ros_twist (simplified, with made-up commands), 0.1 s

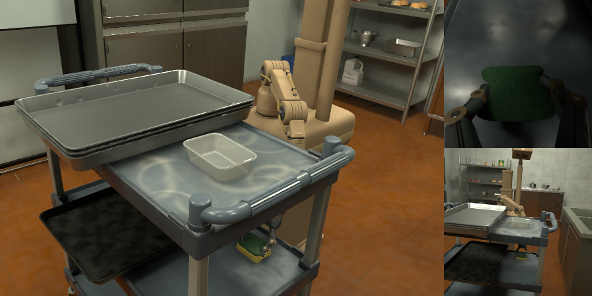R 393 262 559, 74 2 -67, 2 -100 0, 64, tips 0 -43 122, 10 33 123, -10 36 123. Camera 1107 862 1343, -61 -65 -45, -74 67 5

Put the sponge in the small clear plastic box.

twist: {linear: {x: 0.000, y: 0.000, z: 0.000}, angular: {x: 0.00, y: 0.00, z: 0.00}}
gripper: {position: 0.049}
thumb: {thumb_x: 0.000, thumb_y: 0.000, thumb_z: 0.000}
index: {index_x: 0.000, index_y: -0.013, index_z: -0.009}
middle: {middle_x: 0.000, middle_y: 0.000, middle_z: 0.000}
